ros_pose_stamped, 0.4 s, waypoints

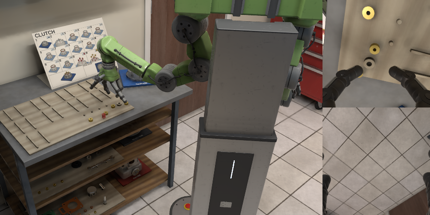R 349 -297 85, 0 0 -100, 0 100 0, 126, tips 18 -74 147, 18 74 147, -18 74 147, -18 -74 147. L 218 544 86, 1 0 -100, 51 86 0, 126, tips 18 102 130, 18 -104 128, -18 -26 146, -18 26 147. Base. Camera -1206 246 976, 83 3 -55, 6 -100 3
right_pose: {position: {x: 0.3491, y: -0.2968, z: 0.0855}, orientation: {x: 0.000, y: -1.000, z: 0.000, w: 0.001}}
right_gripper: {position: 0.1261}
right_thumb: {thumb_x: 0.0184, thumb_y: -0.0738, thumb_z: 0.1467}
right_index: {index_x: 0.0184, index_y: 0.0736, index_z: 0.1467}
right_middle: {middle_x: -0.0184, middle_y: 0.0736, middle_z: 0.1467}
right_ring: {ring_x: -0.0184, ring_y: -0.0736, ring_z: 0.1467}
left_pose: {position: {x: 0.2178, y: 0.5445, z: 0.0855}, orientation: {x: 0.262, y: 0.965, z: 0.002, w: 0.002}}
left_gripper: {position: 0.1261}
left_thumb: {thumb_x: 0.0184, thumb_y: 0.1017, thumb_z: 0.1295}
left_index: {index_x: 0.0184, index_y: -0.1042, index_z: 0.1277}
left_middle: {middle_x: -0.0184, middle_y: -0.0260, middle_z: 0.1464}
left_ring: {ring_x: -0.0184, ring_y: 0.0260, ring_z: 0.1466}
base: {forward: 0.0000, left: 0.0000, turn_left: 0.000}

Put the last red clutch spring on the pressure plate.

right_pose: {position: {x: 0.3491, y: -0.2967, z: 0.0854}, orientation: {x: 0.000, y: -1.000, z: 0.000, w: 0.001}}
left_pose: {position: {x: 0.1381, y: 0.5662, z: 0.0750}, orientation: {x: 0.262, y: 0.965, z: 0.001, w: -0.003}}
left_thumb: {thumb_x: 0.0184, thumb_y: 0.1020, thumb_z: 0.1294}
left_index: {index_x: 0.0184, index_y: -0.1049, index_z: 0.1260}
left_middle: {middle_x: -0.0184, middle_y: -0.0266, middle_z: 0.1463}
left_ring: {ring_x: -0.0184, ring_y: 0.0266, ring_z: 0.1465}
base: {forward: 0.0000, left: 0.0001, turn_left: 0.000}
